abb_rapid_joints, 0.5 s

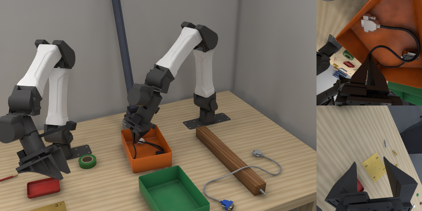R joints -34 -23 137 46 61 79, 314 -327 111, 52 23 -82, 83 -36 42, 75. L joints 67 6 117 29 78 18, 157 -49 54, -1 -50 -87, 78 54 -32, 3. Camera 1200 -385 759, -82 34 -46, 39 92 -2
T_ROB_R: MoveAbsJ [-34.1,-23.1,136.8,46.2,61.2,78.7], vmax, fine, tool0;
T_ROB_R: g_MoveTo 75.0;
T_ROB_L: MoveAbsJ [66.8,5.8,117.4,28.9,78.3,18.2], vmax, fine, tool0;
T_ROB_L: g_MoveTo 3.2;

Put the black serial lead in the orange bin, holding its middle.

T_ROB_L: MoveAbsJ [68.3,12.7,109.6,36.2,82.1,1.9], vmax, fine, tool0;
T_ROB_L: g_MoveTo 0.0;
